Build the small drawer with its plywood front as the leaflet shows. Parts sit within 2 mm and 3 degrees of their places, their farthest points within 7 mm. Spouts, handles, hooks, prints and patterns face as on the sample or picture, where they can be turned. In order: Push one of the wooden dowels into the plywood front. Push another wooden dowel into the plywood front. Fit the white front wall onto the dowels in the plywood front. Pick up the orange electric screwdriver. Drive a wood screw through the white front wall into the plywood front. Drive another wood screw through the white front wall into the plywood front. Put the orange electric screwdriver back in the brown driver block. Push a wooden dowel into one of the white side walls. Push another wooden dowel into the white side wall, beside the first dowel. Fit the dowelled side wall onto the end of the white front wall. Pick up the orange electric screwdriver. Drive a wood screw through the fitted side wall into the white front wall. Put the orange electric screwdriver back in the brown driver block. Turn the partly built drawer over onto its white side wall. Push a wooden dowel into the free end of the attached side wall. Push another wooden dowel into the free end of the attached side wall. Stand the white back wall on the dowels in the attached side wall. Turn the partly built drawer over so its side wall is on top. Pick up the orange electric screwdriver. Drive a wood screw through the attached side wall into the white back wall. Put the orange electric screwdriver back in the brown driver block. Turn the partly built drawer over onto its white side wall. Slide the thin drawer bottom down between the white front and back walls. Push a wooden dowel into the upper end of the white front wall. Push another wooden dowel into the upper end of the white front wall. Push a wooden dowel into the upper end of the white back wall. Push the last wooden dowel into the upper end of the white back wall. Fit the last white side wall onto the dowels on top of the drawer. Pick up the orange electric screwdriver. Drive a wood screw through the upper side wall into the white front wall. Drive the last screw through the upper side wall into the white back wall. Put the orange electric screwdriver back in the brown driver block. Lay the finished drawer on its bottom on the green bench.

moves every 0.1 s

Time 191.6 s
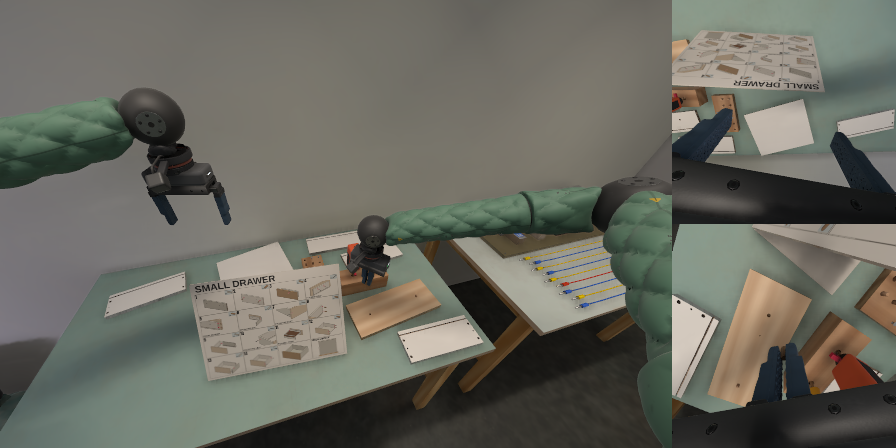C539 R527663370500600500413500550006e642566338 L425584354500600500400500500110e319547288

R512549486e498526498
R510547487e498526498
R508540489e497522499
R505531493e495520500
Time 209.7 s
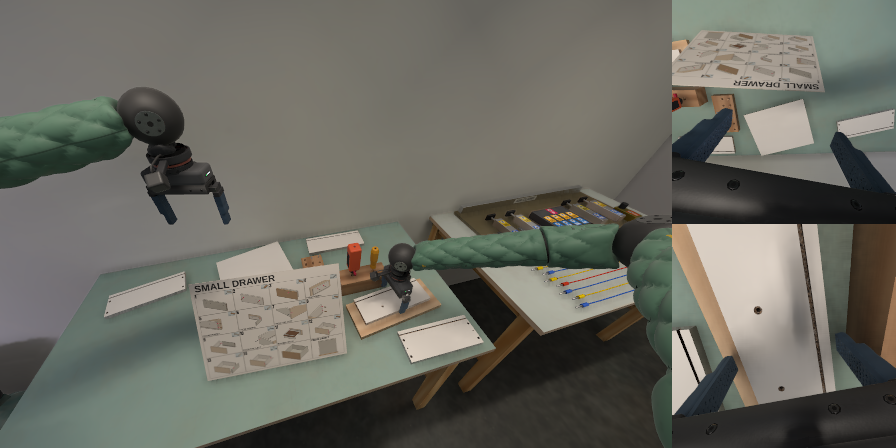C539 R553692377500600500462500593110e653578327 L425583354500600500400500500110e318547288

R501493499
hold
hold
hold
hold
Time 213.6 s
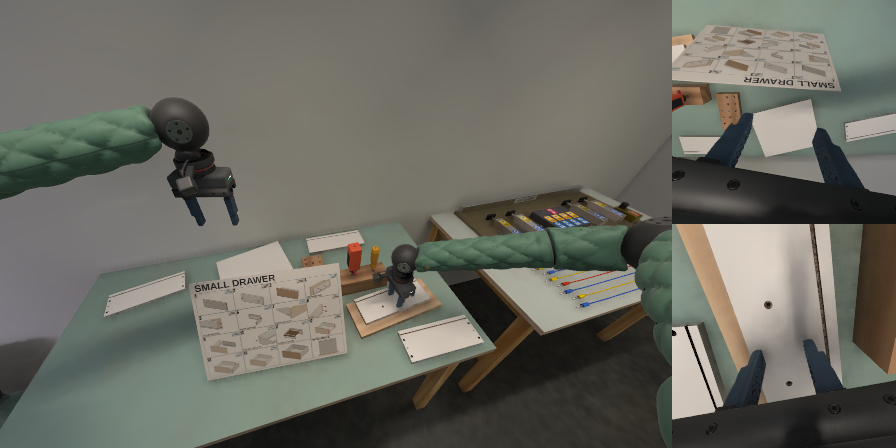C539 R555691375500600499462501593044e656577325 L432588358500600499400500498068e324548299

R518482505497500509540 L542521515501497500500e529503544
R527489511495500513540 L543523516501497500500
R534493516493500516540 L543525518500497500500
R537495518493500517540 L542525520500497500500
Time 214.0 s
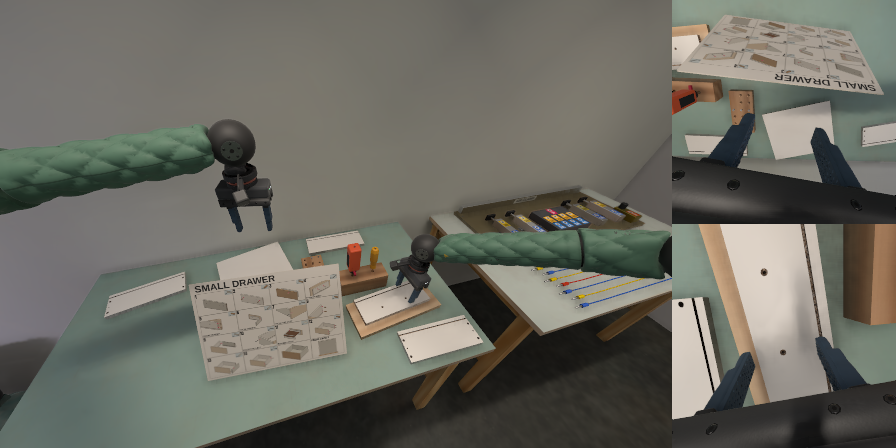C539 R565686380482598492462500593080e665576315 L451600366500600500400500492064e336551317

R536495518493501517530 L542525520500497500500
R533495517494501517500 L542525519501497500500e537512538
R530494514495500515500 L541524519501497500500e538511536
R522495510496500511500 L540523518501497499500e538512533
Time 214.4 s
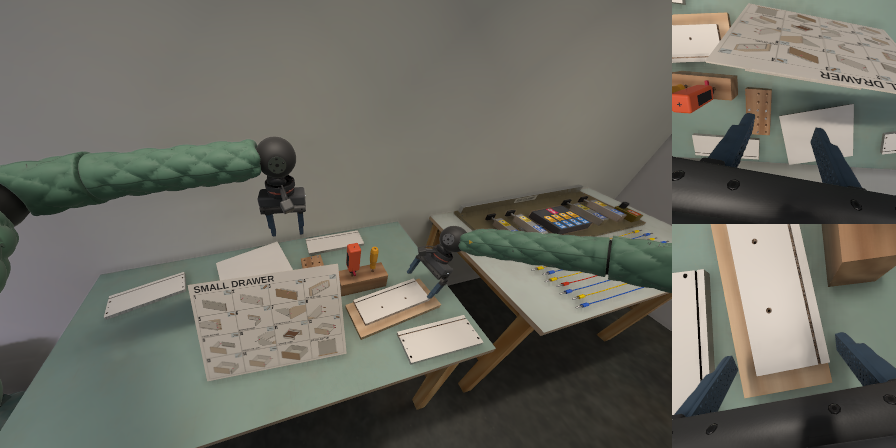C539 R579684387459590484463500593110e671579305 L469611375499600499401499488064e350555331

R514496506497500507500e497510502 L539523518501497499500e540514531
R505497502e495505506 L539524518500497500500e540516531
R501497501500500501500 L539523519500497500500e544516529
R499499499 L540524519501497499500e543517526
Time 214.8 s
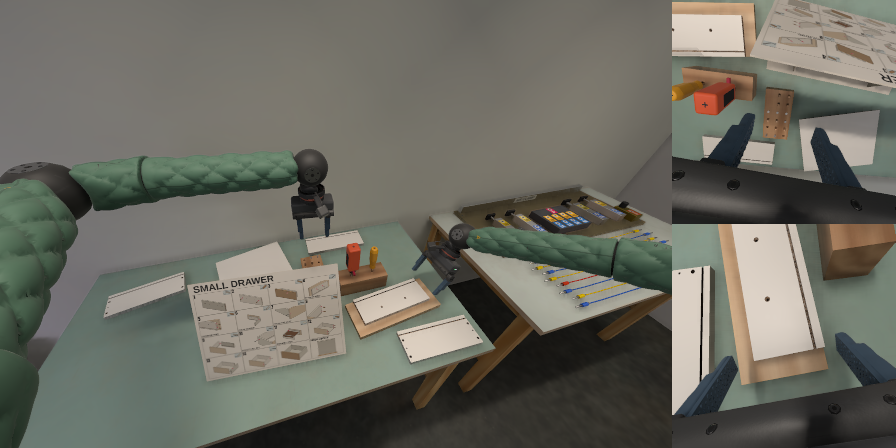C539 R583683389453586481463500593110e671579304 L486621383499600499401499483064e366560344

L541525519501497499500e545516525
L541525519501497500500
R499498499 L541523519501497500500
L538522517501497499500
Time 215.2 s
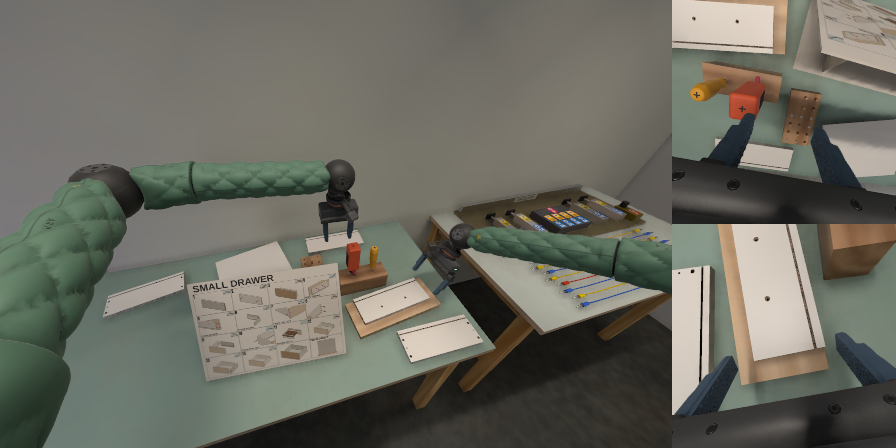C539 R583683389453586481463500593110e671579303 L504631392499600500402499479064e384565353

L533520515
L523514511500498500500
L515509507e523508507
L507504503e514504504
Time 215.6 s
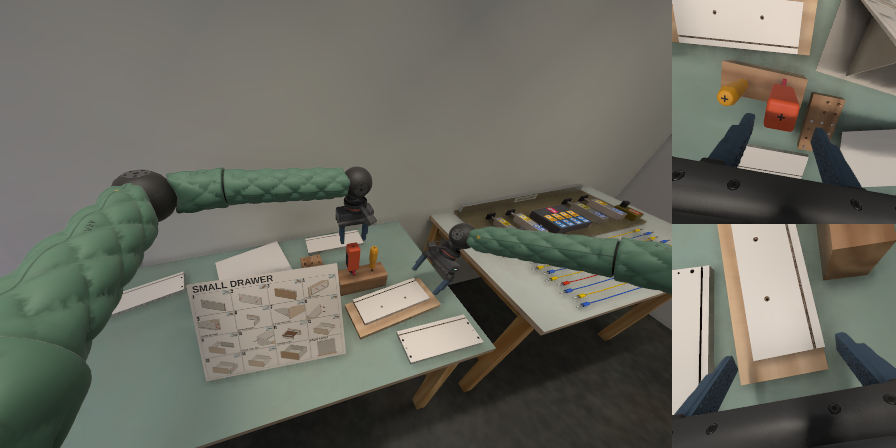C539 R582683389453586481463500593110e671579303 L515639397499600499403499476064e395569356

L501500500501500499500
hold
hold
hold
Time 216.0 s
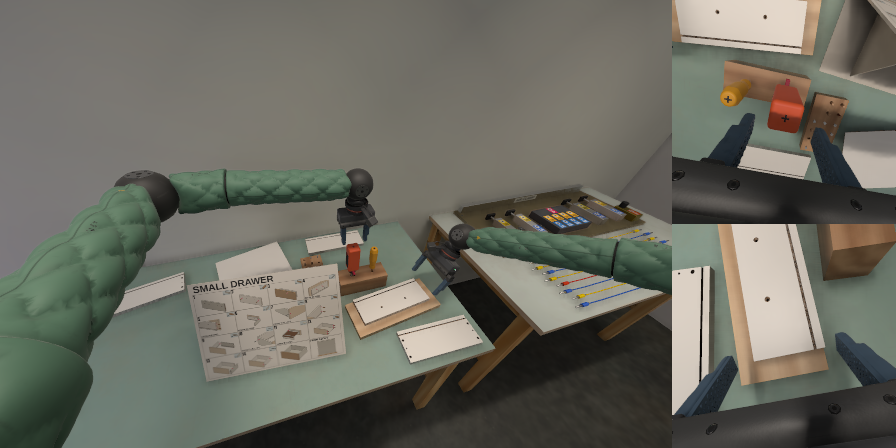C539 R582683389453586481463500593110e671579303 L515639397500600500403500476064e396570357

hold
hold
R498498499 L499498498
R497498499 L498497498
L498497498
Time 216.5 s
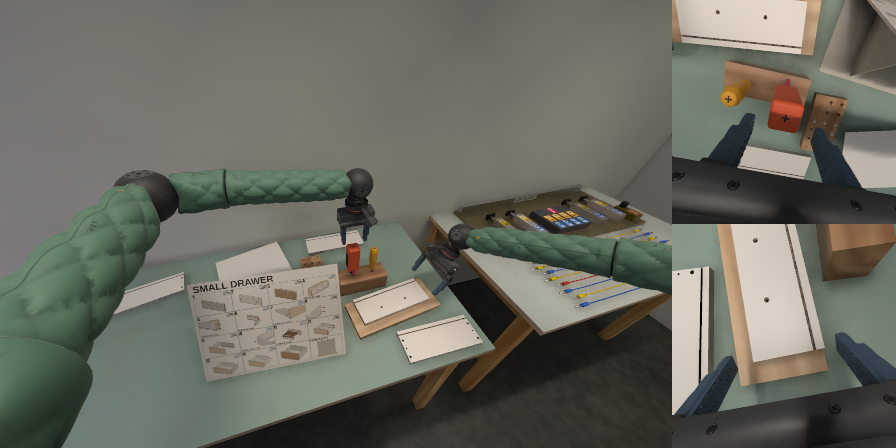C539 R582683389453586481463500593110e671579303 L515639397500600500403500476064e396570357

hold
hold
hold
R496505498 L499508499
R493511496 L499517498501499501500
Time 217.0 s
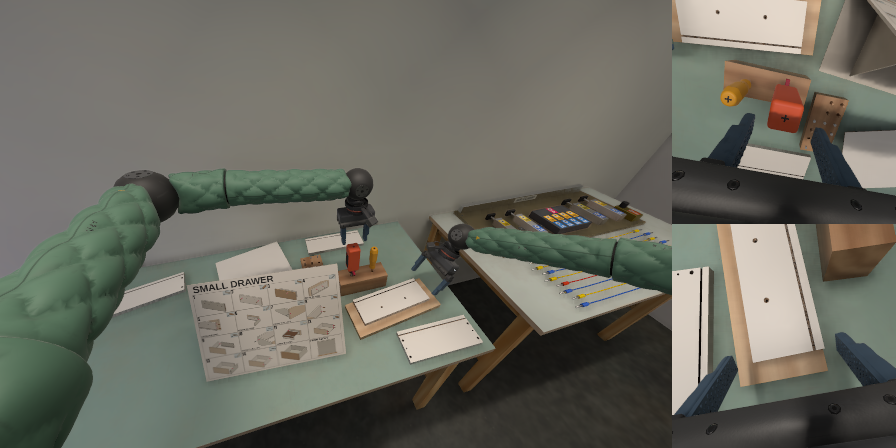C539 R582683389453586481463500593110e670580304 L515639397500600500403500476064e396570357

R490515495 L498526498
R490516496 L499528499
R490516496 L499531499e508518500
R490514495 L499531499e509517500
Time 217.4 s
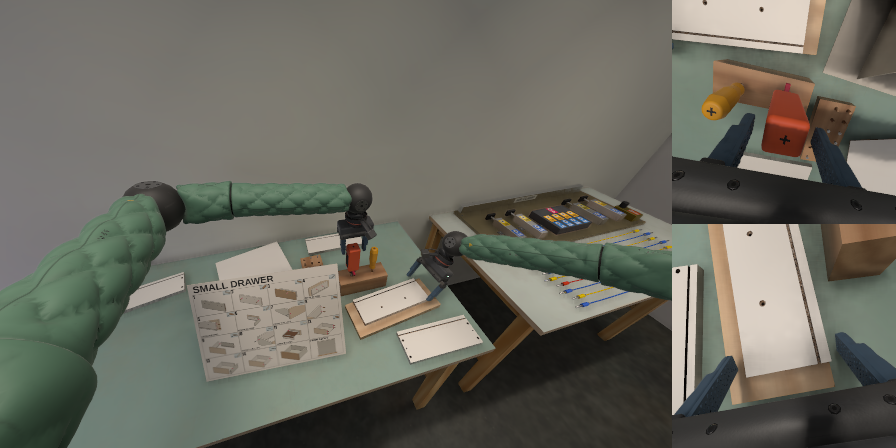C539 R578691388453586481463500593110e668583306 L515652397499600501403499475064e397577356

R493510495500500499500 L499529499e510518500
R495507497 L499527498e508519499
R497503498 L498521499e508514500
L498514499e507511500
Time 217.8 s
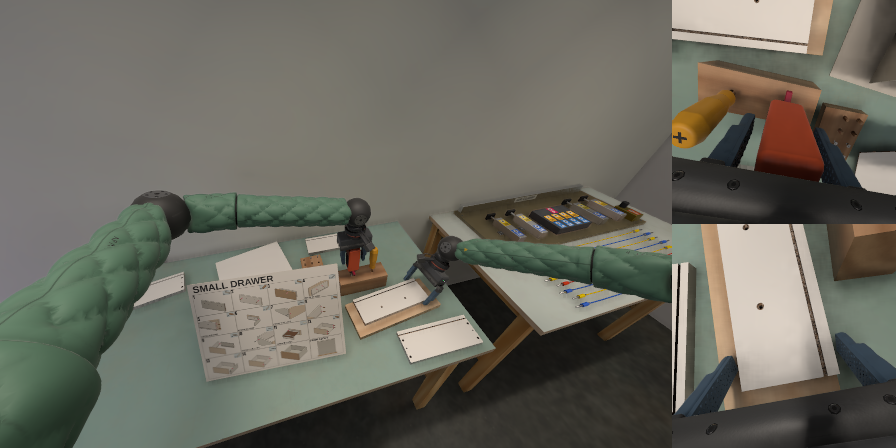C539 R575695386454587481463500593110e667585307 L515664397499600501403499475064e398582356

L499506499
hold
hold
R499498499500500500460
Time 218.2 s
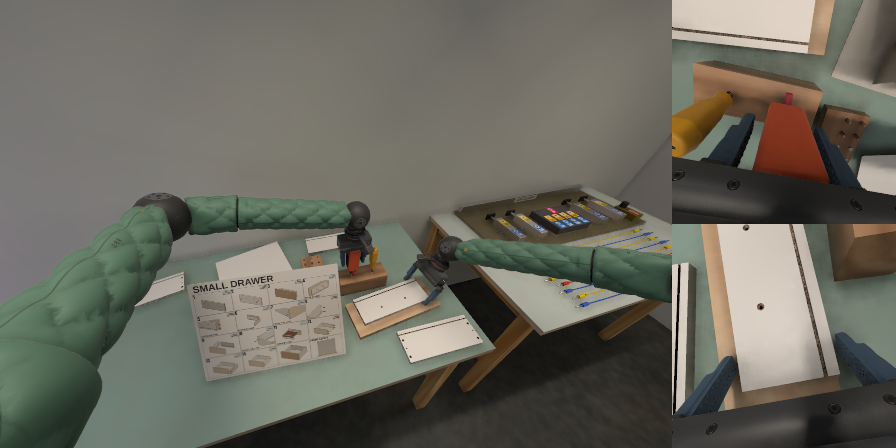C539 R575695386454587481463500593110e667585307 L515666397499600501403499475064e399583356

R499499499500500500460
R499499499500500500460
R499498499500500500490
R499498499500500500490 L499499499500500500460
R499498499500500500490 L499499499500500500460
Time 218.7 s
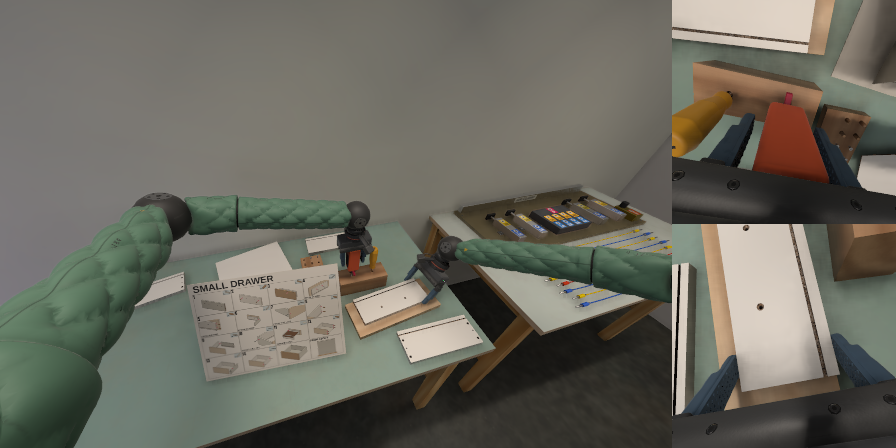C539 R575695387454587481463500593100e667585307 L515666397499600501403499475064e399583356

L499498499500500500460
L499498499500500500460
L499498499500500500490
L499498498500500500490
L499498498500500500490
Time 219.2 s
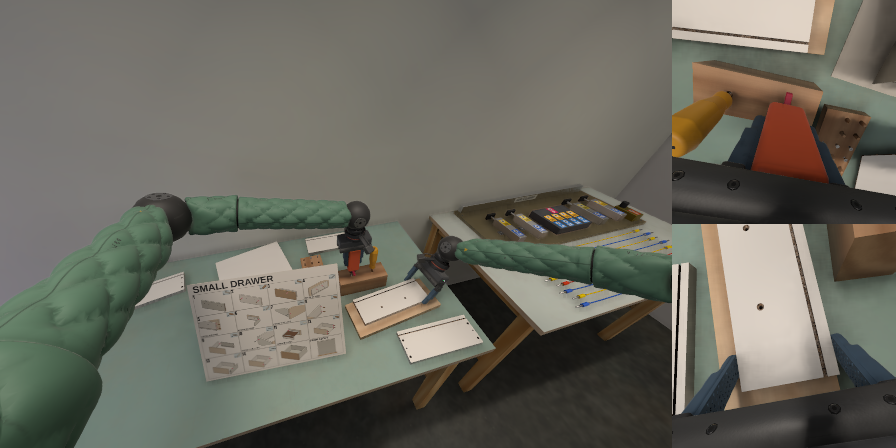C539 R575695386454587481463500593100e667585307 L515666397499600500403499475042e399583355

hold
hold
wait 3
L499491499
L499483499
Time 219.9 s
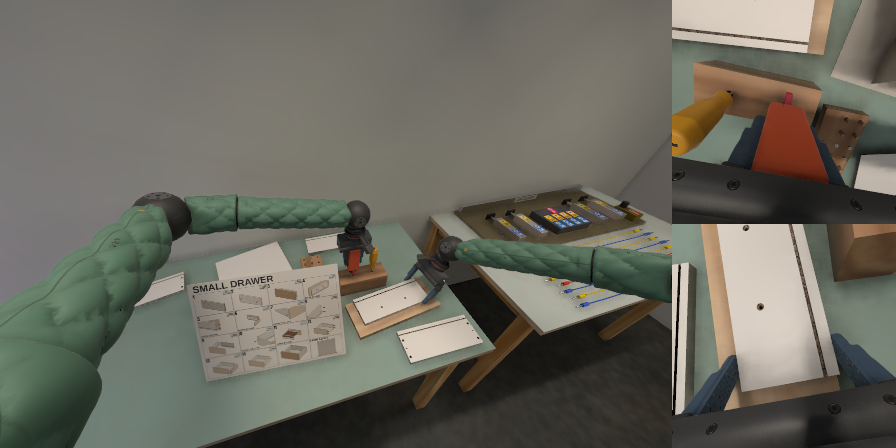C539 R575695386454587481463500593100e667585307 L515664397499600500403499475042e399583355

L499475499
L499472498
L499471498
L499471499e503488503
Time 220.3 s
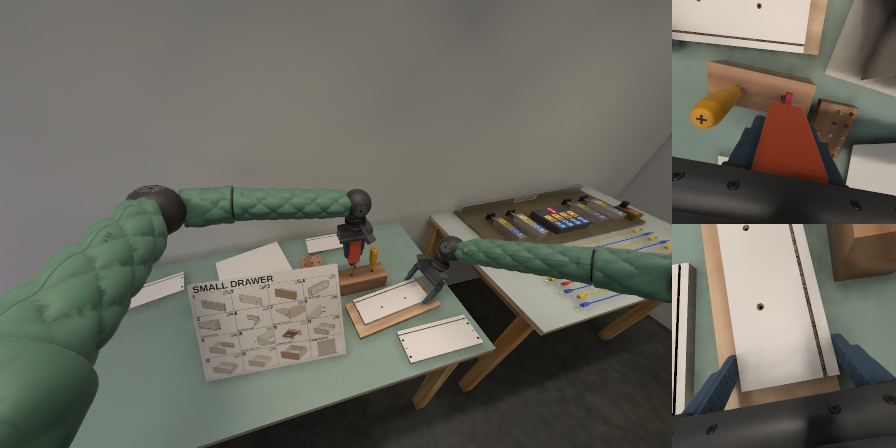C539 R575695386454587481463500593100e667585307 L515655397499600500403499475042e397578356

L497472502e503487503
L494476505500499500500e502490502
L486483511500495499500e498495500
L477490519500490499500
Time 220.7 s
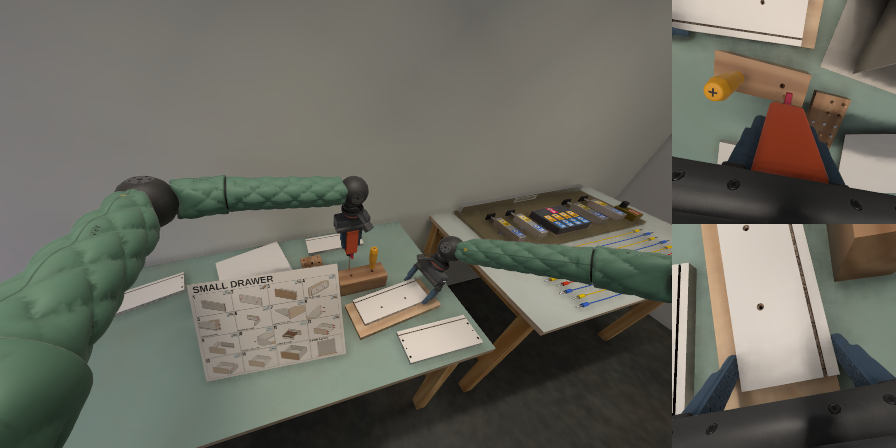C539 R575695386454587481463500593100e667585307 L511646401499600500404499471042e395573356

L468496527500486500500
L463499533500484500500
L463501534501484500500
L461501535501483500500e492505496
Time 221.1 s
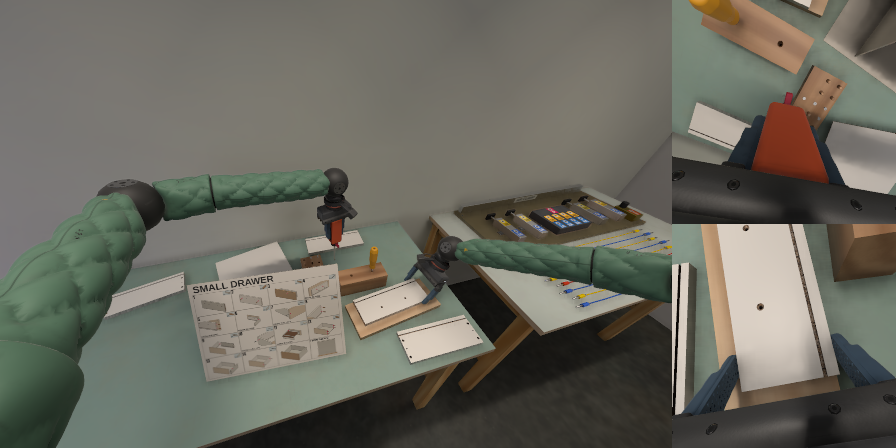C539 R576695386454587481463500593100e667585307 L497647415499600500414499449042e388573353

L462501533500483500500e494503497
L463500533500484499500e496503498
L468500528501487499500e500504500
L474500522501489500500e503504501
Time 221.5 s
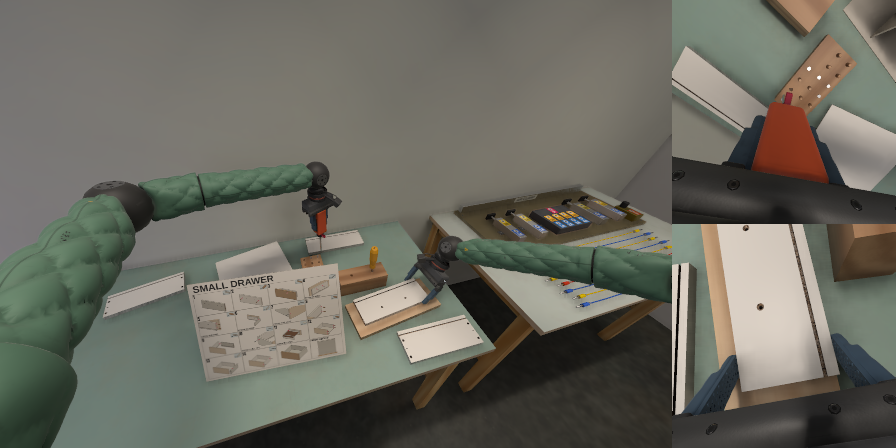C539 R576695386454587481463500593100e667585306 L483648428500600500427500432042e383573351

L484504513e508506503
L493506505500497500500
L498504500
hold
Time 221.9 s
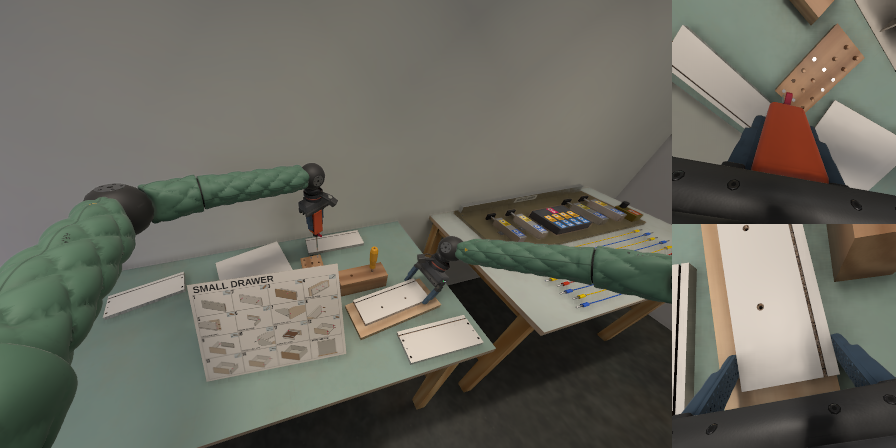C539 R576695386454587481463500593100e667585306 L480650431500600500430500429042e383575350

L499498498
hold
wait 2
L499504499
L499511500
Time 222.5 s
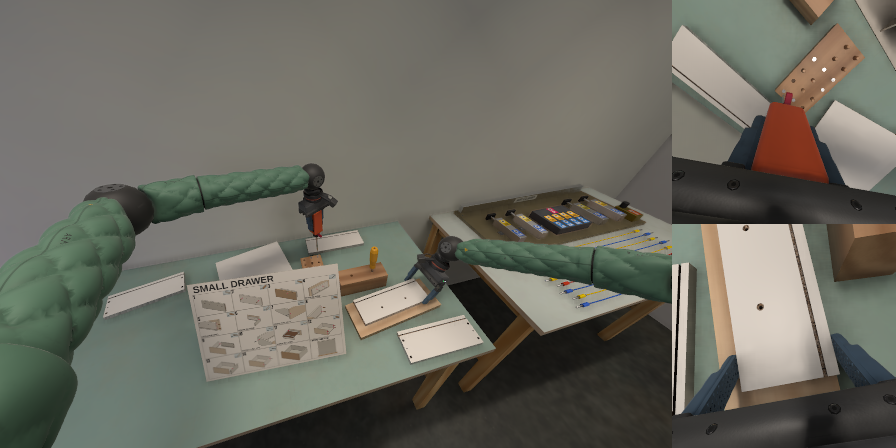C539 R576695386454587481463500593100e667585307 L480651431500600500430500429042e383575350

L498516500500501500500
L498515500
L498511499
L499505499
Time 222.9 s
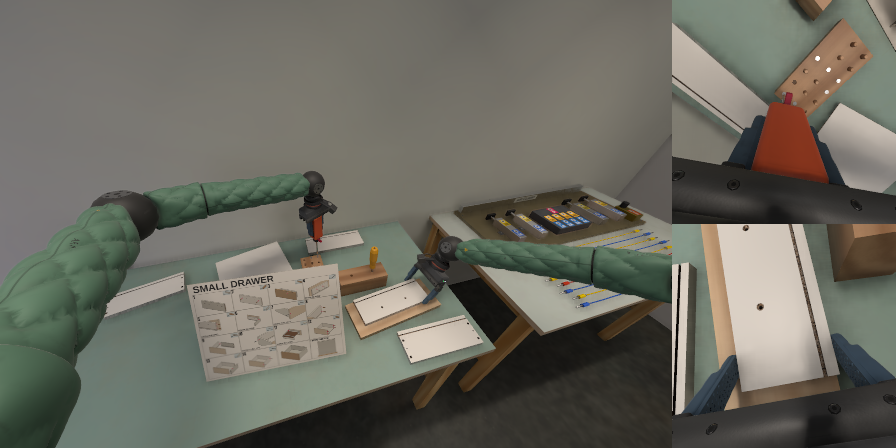C539 R576695386454587481463500593100e667585306 L480658431500600500429500429042e384579350

L499503498
L499502498
L499502499
L499502499
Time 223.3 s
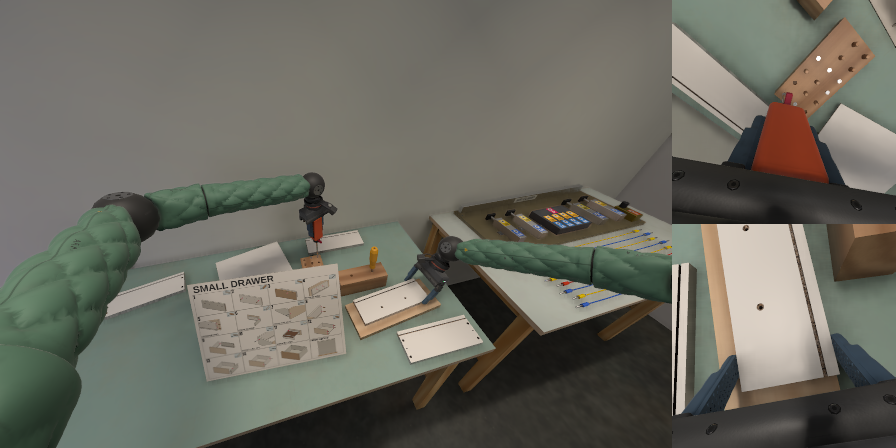C539 R576695386454587481463500593100e667585307 L480659432500600500429500429042e384580351

hold
hold
L499492498
L499483498e505494503
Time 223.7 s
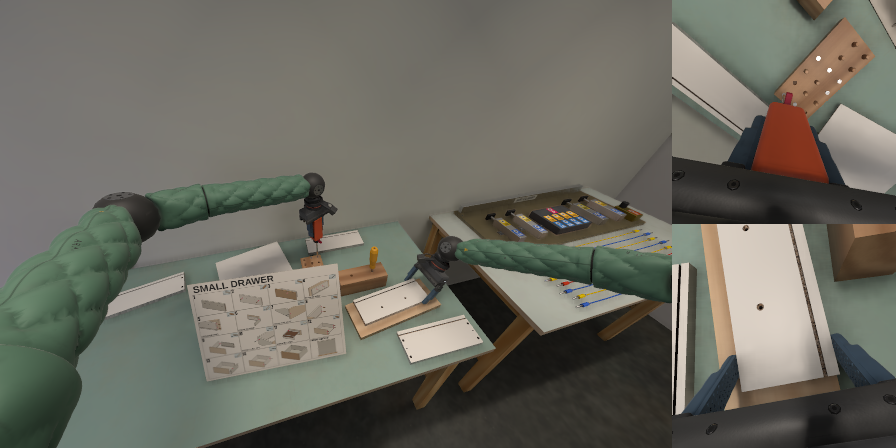C539 R576695386454587481463500593100e667585307 L480659431500600500429500429042e384579350

L500474498e505489504
L501471497e507490505
L505469493e506490504
L510468487e508491505
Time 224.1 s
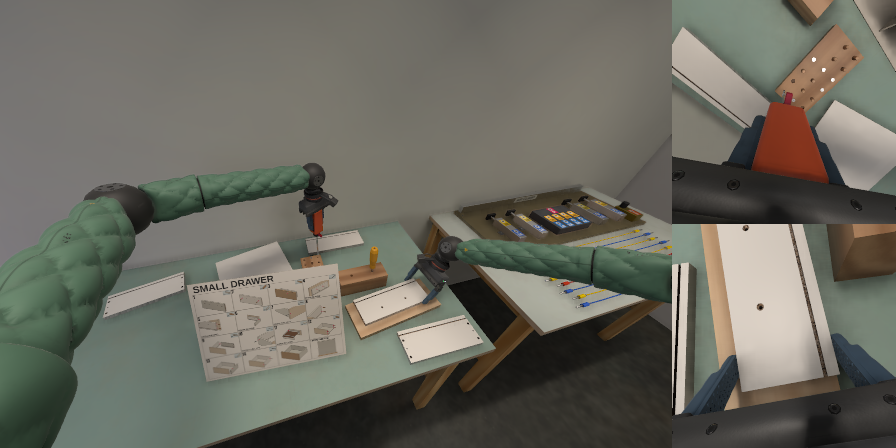C539 R576695386454587481463500593100e667585306 L481649430500600500429500429042e383574350

L518464480e510489506
L525463473e512488507
L530468468e514492507
L533473465e515494507
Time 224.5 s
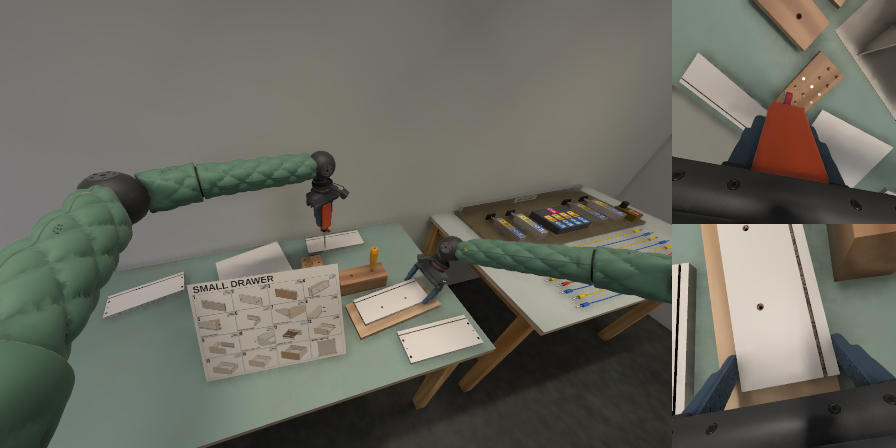C539 R576695386454587481463500593100e667585307 L491635420500600500429500429042e384568352

L536483461e520496509
L538491460
L539495460
L537497460
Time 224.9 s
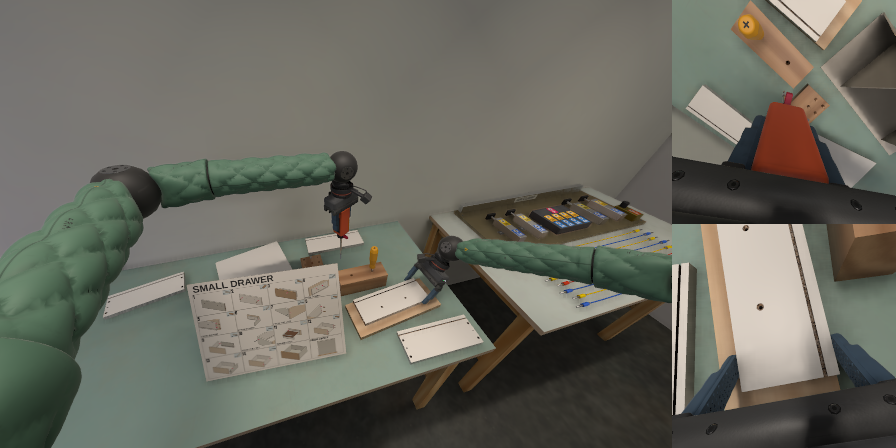C539 R576695386454587481463500593100e667585307 L506630404500600500429500429042e390566355

L538498458e527507509
L537498460e528505509
L538501460e531507509
L538506459e534510509
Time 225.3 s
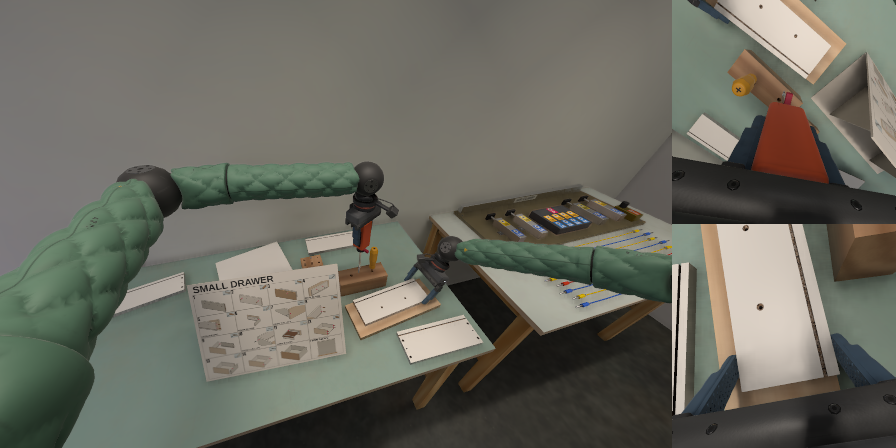C539 R575695386454587481463500593100e667585307 L520631390500600500429500429042e400568358

L536513461e534512508
L533520465
L528521470
L522521475
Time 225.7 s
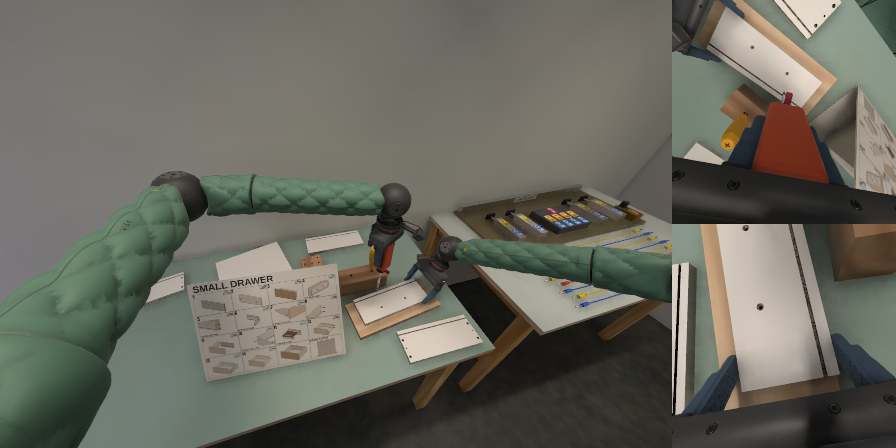C539 R575695386454587481463500593100e666585307 L537639373500600500429500429042e412573361

L513518484
L505514492
L500506498
hold
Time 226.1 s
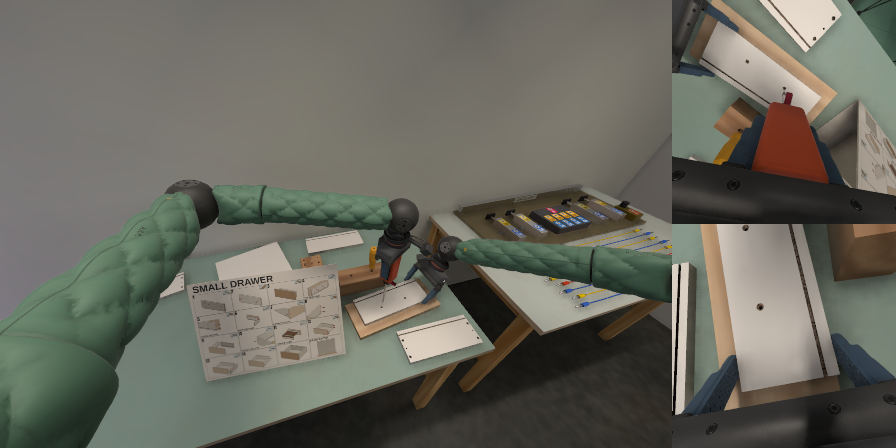C539 R575695386454587481463500593100e666585307 L541646369500600500429500429042e415578361

hold
hold
L499504498500499500500
L498511498e503509499
L498513498e504509499
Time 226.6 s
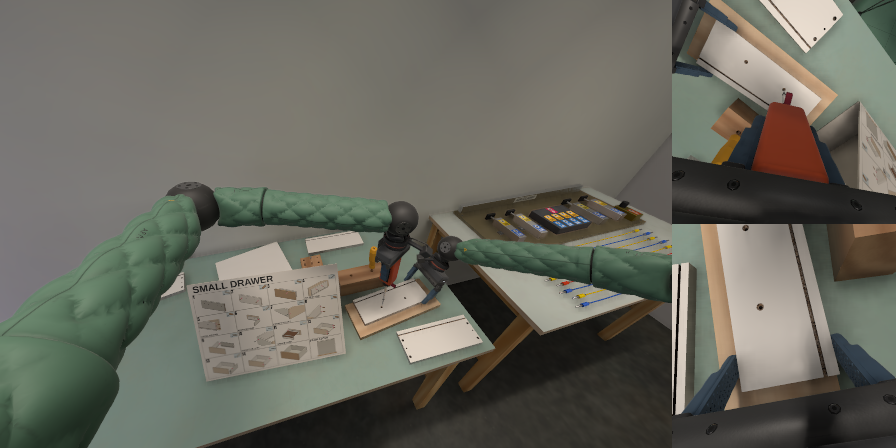C539 R575695387454587481463500593100e666585307 L541649369500600500430500429042e415579360

L499510499500500499500e504509499
L499507499e505506500
L499504499e504505500
L499501499
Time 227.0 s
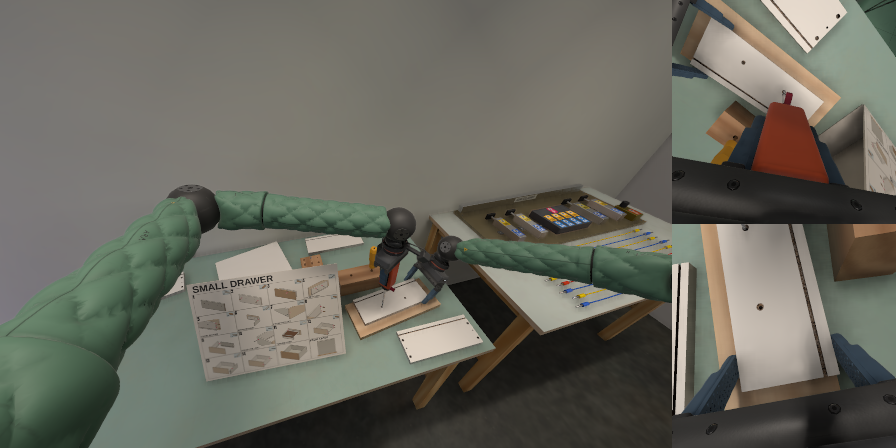C539 R575695386454587481463500593100e667585307 L541653369500600500430500429042e415581360

L499501499
hold
hold
hold
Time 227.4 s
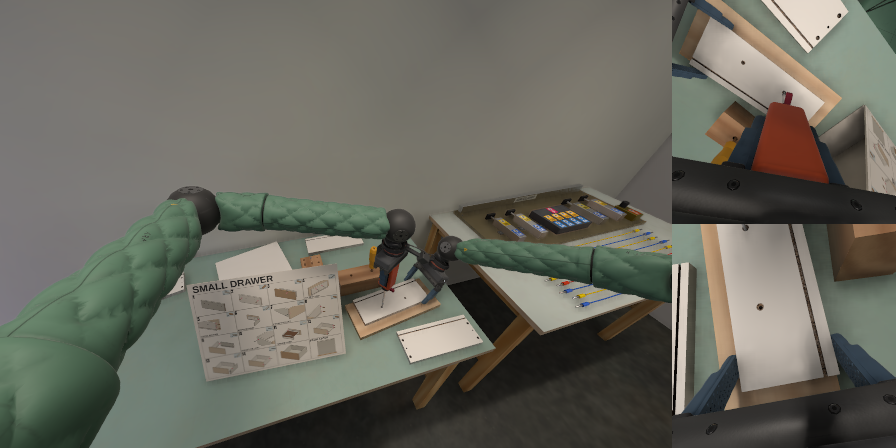C539 R575695386454587481463500593100e666585307 L541654369500600500430500429042e415581360

L499501499
L499505499
L499507498
L499505498
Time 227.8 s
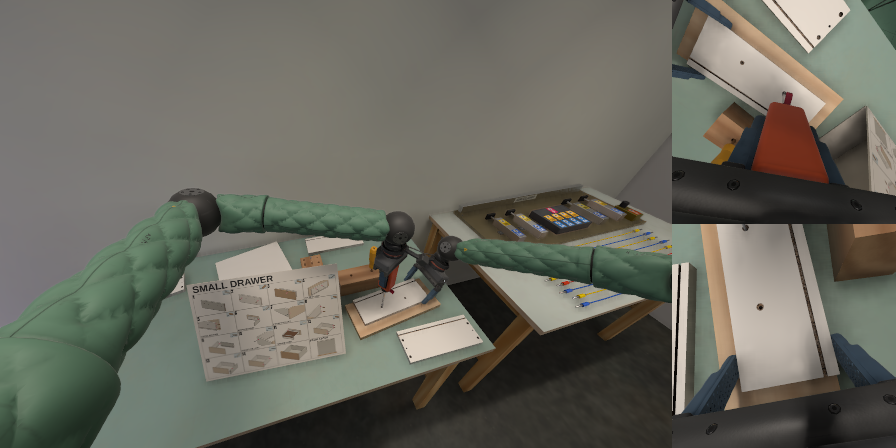C539 R575695386454587481463500593100e666585307 L541657369500600500430500429042e416583360

L499502499
hold
hold
hold
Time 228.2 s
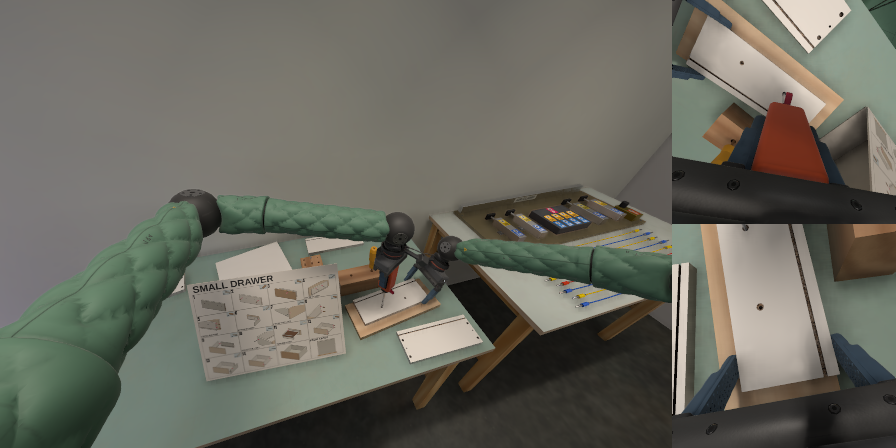C539 R575695387454587481463500593100e666585307 L541657369500600500430500429042e416583360

L499504498
L499507498
L499510498
L499511499
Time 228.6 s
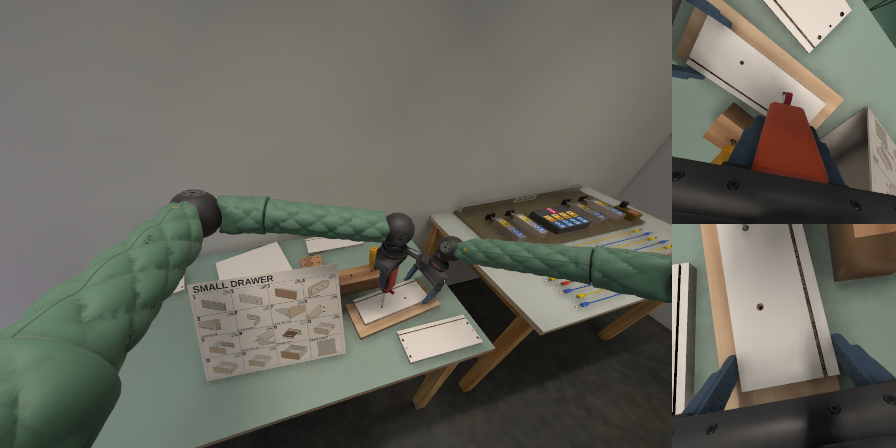C539 R575695387454587481463500593100e666585308 L541657369500600500430500428042e416583360

L499512499
L499513498
L499513498
hold
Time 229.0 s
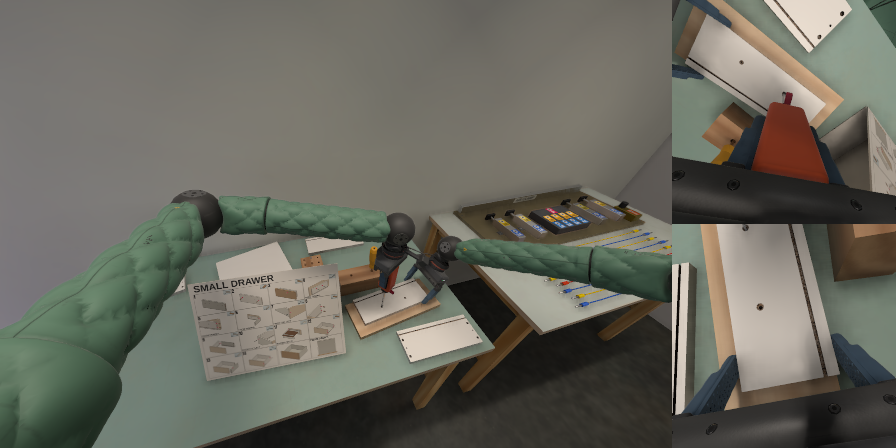C539 R575695387454587481463500593100e666586308 L541657370500600500430500428042e417584361

L499513499
L499513498
L499513498
hold
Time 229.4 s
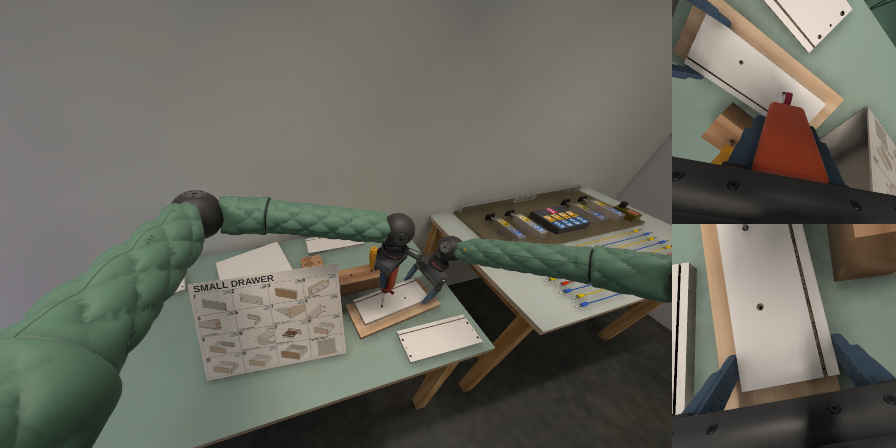C539 R575695387454587481463500593100e666586308 L541658370500600500430499428042e417584361

L499513498
hold
L499513498
hold
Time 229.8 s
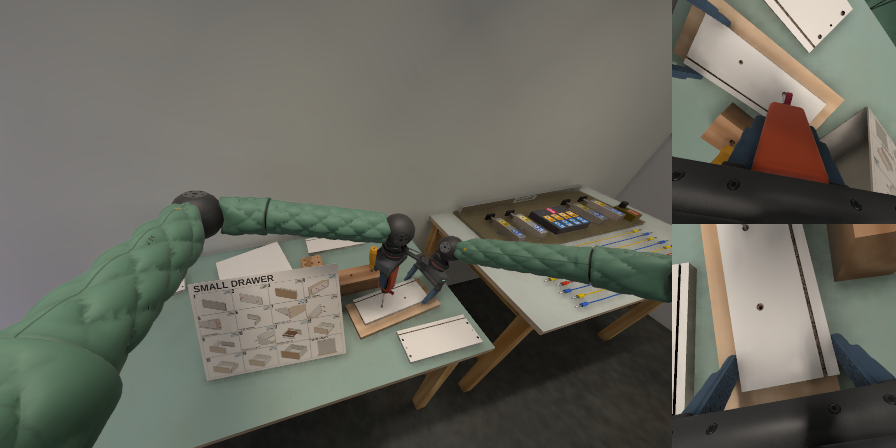C539 R575695387454587481463500593100e666586308 L541658370500600500430499428042e417584361

hold
L499513498
hold
L499513498
